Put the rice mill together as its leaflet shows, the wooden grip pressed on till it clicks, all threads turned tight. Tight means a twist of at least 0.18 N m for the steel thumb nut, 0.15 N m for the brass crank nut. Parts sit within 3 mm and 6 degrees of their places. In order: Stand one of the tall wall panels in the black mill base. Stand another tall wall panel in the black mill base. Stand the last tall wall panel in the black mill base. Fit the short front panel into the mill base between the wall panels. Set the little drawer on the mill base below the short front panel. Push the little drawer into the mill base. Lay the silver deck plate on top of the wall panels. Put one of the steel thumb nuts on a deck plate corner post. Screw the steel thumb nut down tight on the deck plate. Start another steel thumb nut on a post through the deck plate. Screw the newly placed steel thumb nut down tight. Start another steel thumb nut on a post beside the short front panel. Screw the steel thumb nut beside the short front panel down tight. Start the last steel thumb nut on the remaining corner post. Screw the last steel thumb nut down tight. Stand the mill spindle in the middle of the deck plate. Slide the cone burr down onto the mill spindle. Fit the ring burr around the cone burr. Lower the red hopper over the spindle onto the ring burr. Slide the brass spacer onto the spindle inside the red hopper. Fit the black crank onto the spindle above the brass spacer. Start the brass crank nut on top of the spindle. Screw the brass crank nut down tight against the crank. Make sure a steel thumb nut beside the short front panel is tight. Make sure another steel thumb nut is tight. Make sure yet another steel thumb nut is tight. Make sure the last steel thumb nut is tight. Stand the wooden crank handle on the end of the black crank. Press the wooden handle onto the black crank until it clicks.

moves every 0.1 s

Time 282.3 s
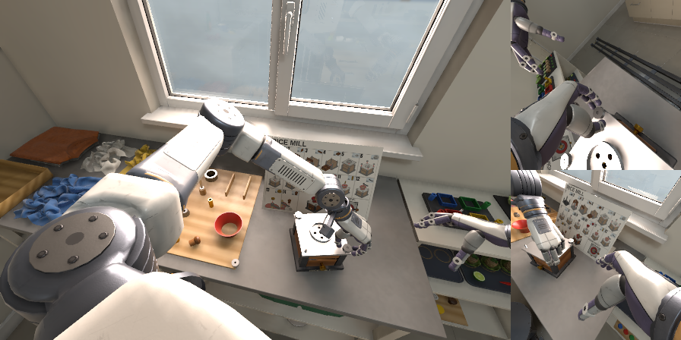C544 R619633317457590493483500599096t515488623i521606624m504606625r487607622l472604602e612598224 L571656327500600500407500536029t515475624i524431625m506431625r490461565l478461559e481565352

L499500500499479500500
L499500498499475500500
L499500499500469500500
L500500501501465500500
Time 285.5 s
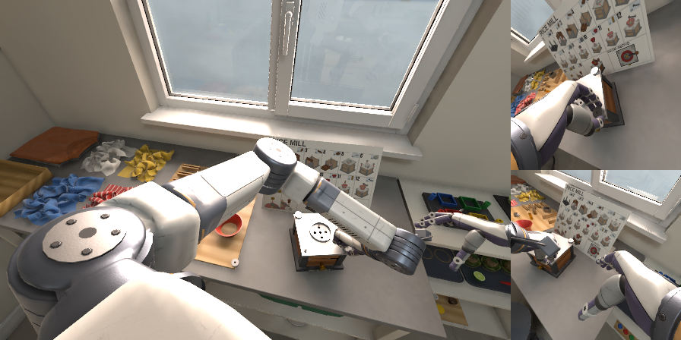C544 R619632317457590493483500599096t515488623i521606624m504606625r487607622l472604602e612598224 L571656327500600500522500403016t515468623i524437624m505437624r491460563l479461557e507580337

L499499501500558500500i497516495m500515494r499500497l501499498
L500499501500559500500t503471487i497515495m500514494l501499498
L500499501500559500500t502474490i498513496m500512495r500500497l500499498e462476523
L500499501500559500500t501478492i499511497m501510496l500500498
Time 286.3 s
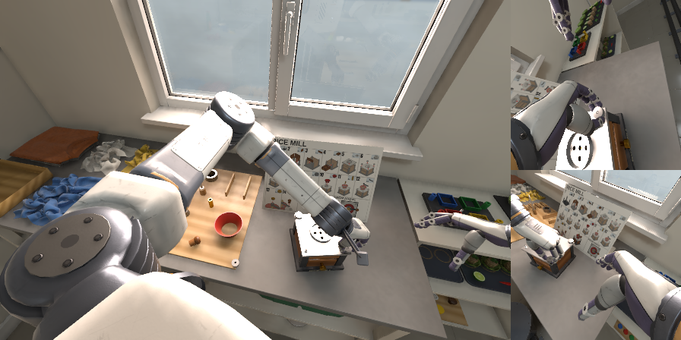C544 R619633317457590493483500599096t515488623i521606624m504606625r487607622l472604602e612598224 L571656327499600500403499476017t515469624i524437625m506436625r490459557l478459552e486561351

L501500500499546499500e531448490
L501500500500531500500t501486496i499507498m500507497r500499499
L501499500500517500500t501485495r499499499
L502499500500509499500t500486495
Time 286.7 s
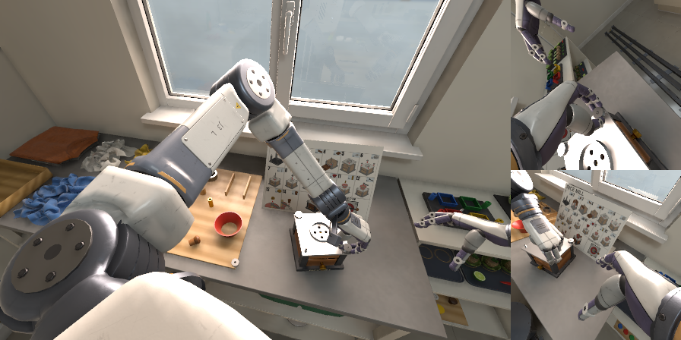C544 R619632317457590493483500599096t515488623i521606624m504606625r487607622l472604602e612598224 L571655327500600501402500520017t515469624i524437625m506436625r490458556l478459551e496545348

L501499500499508499500m500506498
L501499500499509500500t501484495r500499500e507497497
L501499500500509500500t501481494i498508498m500508497
L501500500500509501500t501480493i498509497m500509496
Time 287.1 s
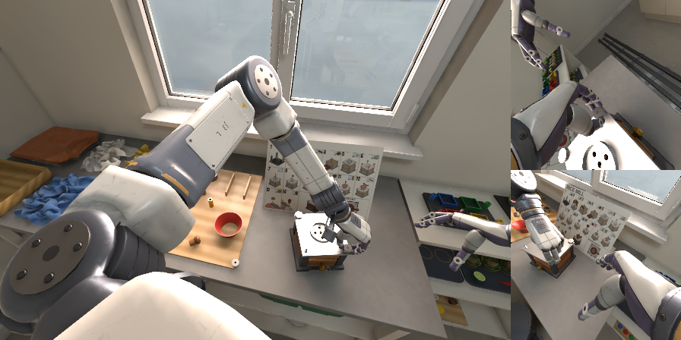C544 R619632317457590493483500599096t515488623i521606624m504606625r487607622l472604602e612598224 L571656327501600500405501531017t515469624i524437625m506437625r490457556l478459551e498544346

L500500500500510501500t501481493
L500500500500509500500t501482494i499508497m500508497
L500500500500508500500
L500499500500509500500
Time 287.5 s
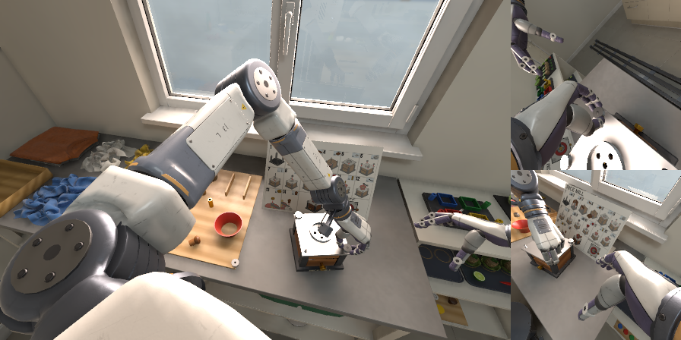C544 R619632317457590493483500599096t515488623i521606624m504606625r487607622l472604602e612598224 L571656327500600500409500542017t515469624i524437625m506437625r490457556l478459551e498545346

L500499500500509500500
L500500499500509500500
L501500499500515500500
L502499498500532499500e501519501
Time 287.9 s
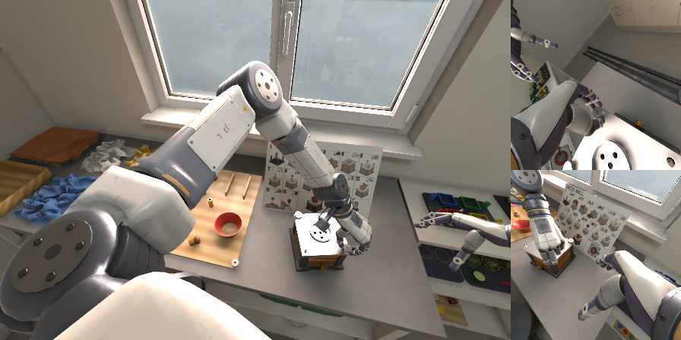C544 R619632317457590493483500599096t515488623i521606624m504606625r487607622l472604602e612598224 L571656327500600500416500554017t515469624i524437625m506437625r490457556l478459551e499546346

Re500500501 L502499498500549499500e502535501
Re500500499 L501499499500558500500e506547497
L501500500500560501500
L501500500500559501500e533534478
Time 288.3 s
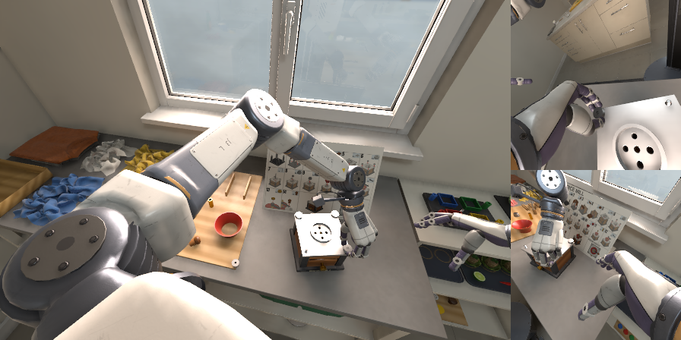C544 R619633317457590493483500599096t515488623i521606624m504606625r487607622l472604602e612598223 L571656327500600500470500595017t515469624i524437624m506437625r490457556l478459551e502561344

L501499499500559500500e540528472
L501500499500559500500e539526468
L501500499500560500500
L500500499500560500500
